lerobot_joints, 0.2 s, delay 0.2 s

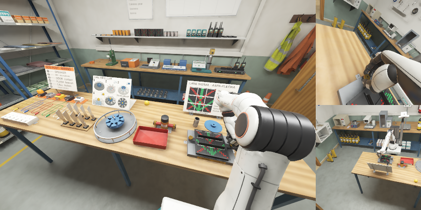R joints 9 23 94 -65 115 103, 507 -189 73, -4 -4 -100, -81 -59 6, 16, tips 22 49 176, 34 84 177, 8 87 177, -14 59 80, -31 59 72. Torso joints 453. Base. Camera 27 176 656, 79 18 -59, 23 -97 0
{"j1.pos": 8.6, "j2.pos": 22.9, "j3.pos": 93.6, "j4.pos": -65.4, "j5.pos": 115.1, "j6.pos": 103.1, "grip.pos": 11, "thumb_x.pos": 21.6, "thumb_y.pos": 48.7, "thumb_z.pos": 175.7, "index_x.pos": 33.7, "index_y.pos": 84.4, "index_z.pos": 177.3, "middle_x.pos": 8.4, "middle_y.pos": 86.5, "middle_z.pos": 177.3, "ring_x.pos": -14.5, "ring_y.pos": 59.1, "ring_z.pos": 79.8, "little_x.pos": -31.1, "little_y.pos": 59.3, "little_z.pos": 72.4, "t1.pos": 453.5, "forward.pos": 0.0, "left.pos": 0.0, "turn_left.pos": 0.0}

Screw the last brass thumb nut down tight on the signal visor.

{"j1.pos": 18.5, "j2.pos": 34.0, "j3.pos": 77.0, "j4.pos": -58.7, "j5.pos": 140.1, "j6.pos": 119.4, "grip.pos": 0, "thumb_x.pos": 23.7, "thumb_y.pos": 62.5, "thumb_z.pos": 171.7, "index_x.pos": 32.5, "index_y.pos": 79.0, "index_z.pos": 175.1, "middle_x.pos": 8.9, "middle_y.pos": 79.8, "middle_z.pos": 175.0, "ring_x.pos": -14.4, "ring_y.pos": 60.9, "ring_z.pos": 78.8, "little_x.pos": -30.4, "little_y.pos": 59.3, "little_z.pos": 71.8, "t1.pos": 453.4, "forward.pos": 0.0, "left.pos": 0.1, "turn_left.pos": 0.0}
